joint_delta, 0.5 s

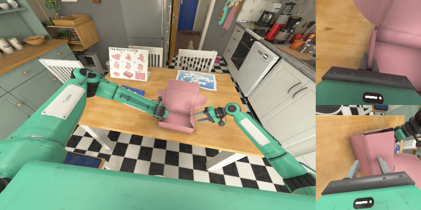R joints 25 45 -31 98 92 -69 30, 563 -214 89, 10 75 -65, 10 64 76, 58. L joints 85 17 -123 97 43 -55 98, 610 30 27, 50 -7 -86, -14 -99 0, 9. Torso joints 656. Base. Head 6 49. Camera 132 7 685, 66 7 -75, 11 -99 0

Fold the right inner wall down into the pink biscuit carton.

R618465374535300390688497 L497500499499491500504497 E499500
